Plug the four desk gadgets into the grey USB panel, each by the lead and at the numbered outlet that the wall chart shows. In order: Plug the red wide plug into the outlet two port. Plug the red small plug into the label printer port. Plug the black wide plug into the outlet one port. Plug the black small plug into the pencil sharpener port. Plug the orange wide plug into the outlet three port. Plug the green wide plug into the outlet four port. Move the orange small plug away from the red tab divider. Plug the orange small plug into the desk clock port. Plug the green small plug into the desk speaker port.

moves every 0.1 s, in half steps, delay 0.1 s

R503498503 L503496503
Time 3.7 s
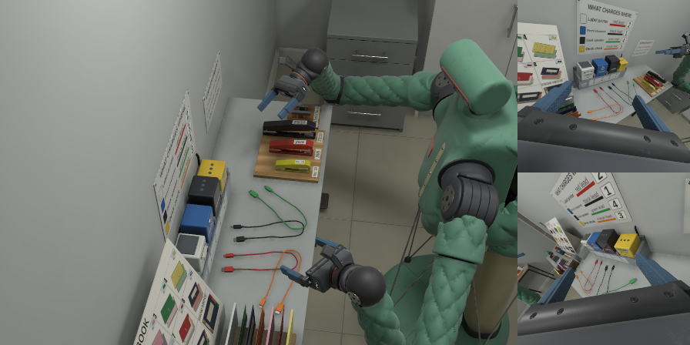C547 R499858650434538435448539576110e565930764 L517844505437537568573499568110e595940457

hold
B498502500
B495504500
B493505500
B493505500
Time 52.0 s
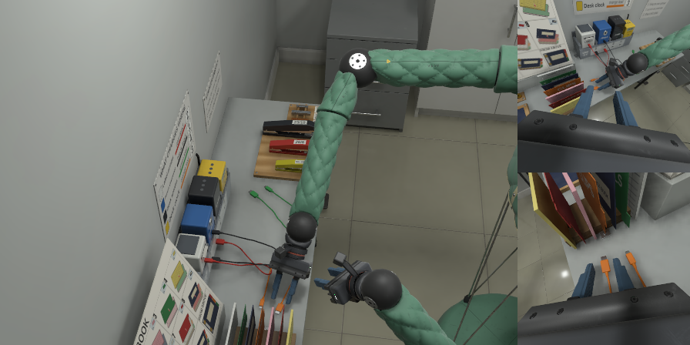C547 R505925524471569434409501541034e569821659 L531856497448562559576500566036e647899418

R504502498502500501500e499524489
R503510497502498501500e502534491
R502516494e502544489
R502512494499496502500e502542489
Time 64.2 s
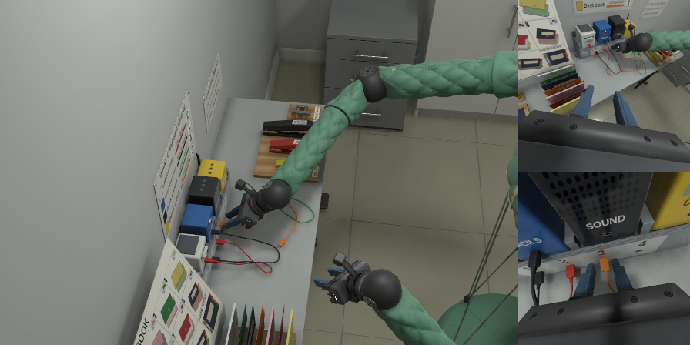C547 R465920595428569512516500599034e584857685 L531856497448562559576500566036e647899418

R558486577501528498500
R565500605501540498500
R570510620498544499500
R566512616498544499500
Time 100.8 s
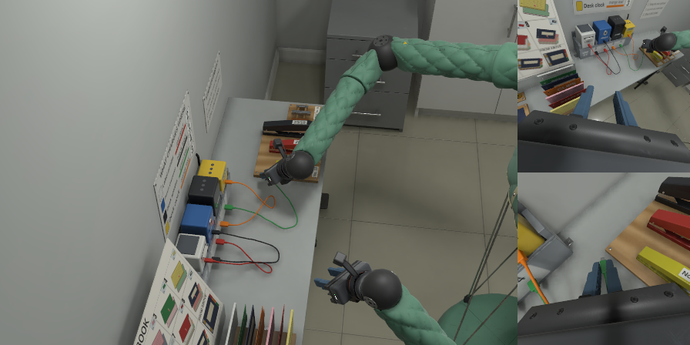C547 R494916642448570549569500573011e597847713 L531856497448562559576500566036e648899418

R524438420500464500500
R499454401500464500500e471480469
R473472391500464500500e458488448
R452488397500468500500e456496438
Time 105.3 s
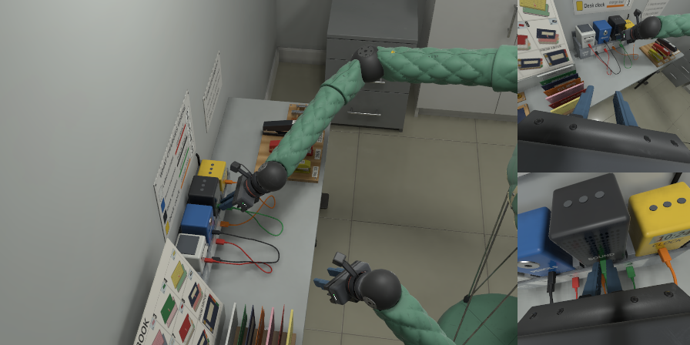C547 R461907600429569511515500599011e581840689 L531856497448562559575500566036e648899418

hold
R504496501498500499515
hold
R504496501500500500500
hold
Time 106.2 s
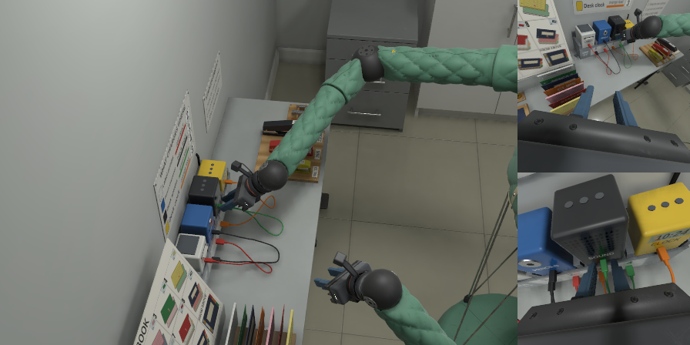C547 R462906600429570511515500599026e581840690 L531856497448562559576500566036e648899418

R565444493499500502533
R589442490500500503500
R607442487502500504500e515484534
R614444485502500504500e513482530
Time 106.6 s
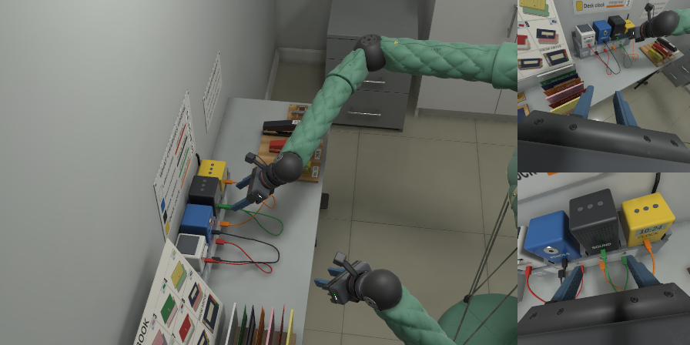C547 R475895598428569510515501599080e584835697 L531856497448562559576500566036e648899418

R617442485500500503500e513484527
R617444485500500503500e512484523
R615444487500500503500e510486519
R600452489500502503500e507490514
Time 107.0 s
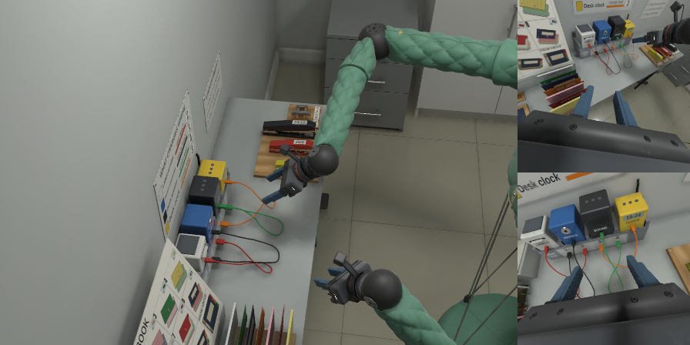C547 R499884595426566511515501599080e588830705 L531856497448562559576500566036e648899418

R582460492500502503500e502490504
R559470493
R541480496502500501500
R523488498
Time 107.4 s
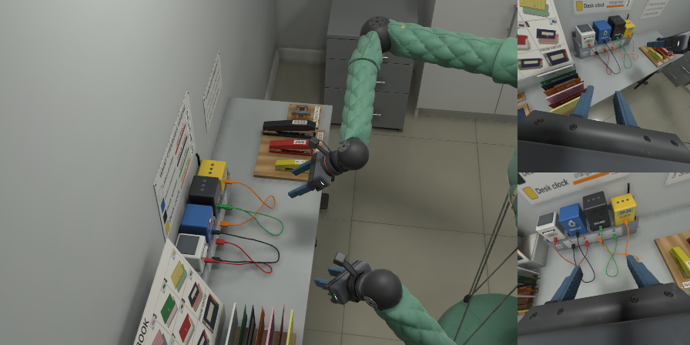C547 R516876593425565511515501599080e589827708 L531856497448562559576500566036e647899418

hold
hold
hold
hold
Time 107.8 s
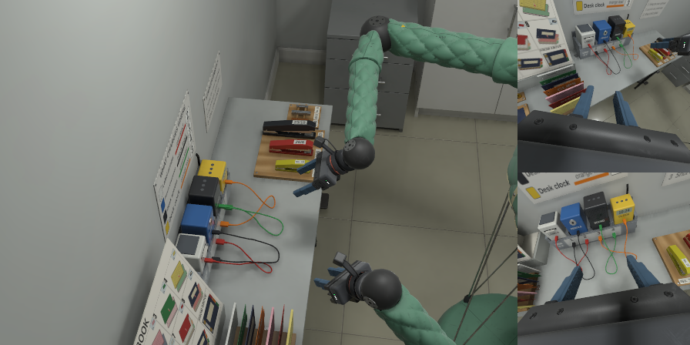C547 R518874592424564512515500599080e589827708 L531856497448562559576500566036e647899418

hold
hold
hold
hold
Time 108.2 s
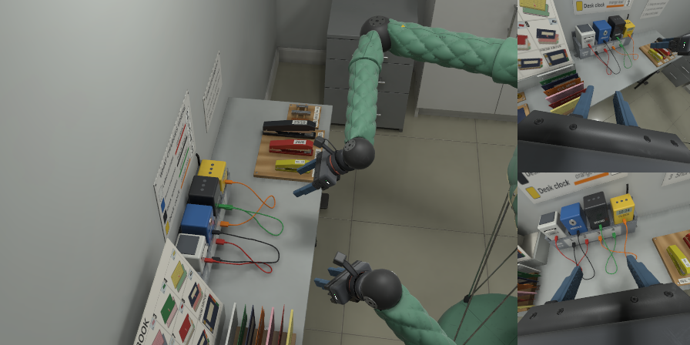C547 R519874592424564512515500599080e589827708 L531856497448562559576500566036e647899418

hold
hold
hold
hold
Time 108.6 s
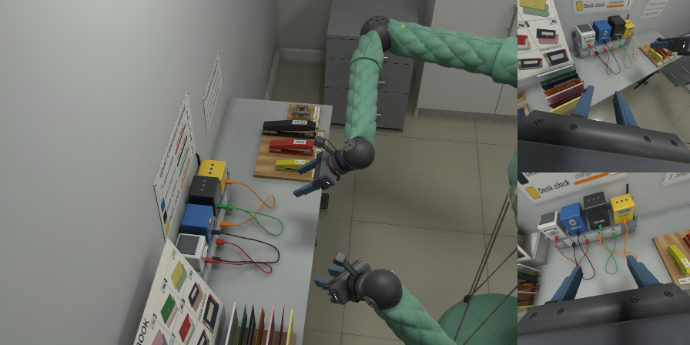C547 R519874592424564512515500599080e589827708 L531856497448562559576500566036e647899418

done
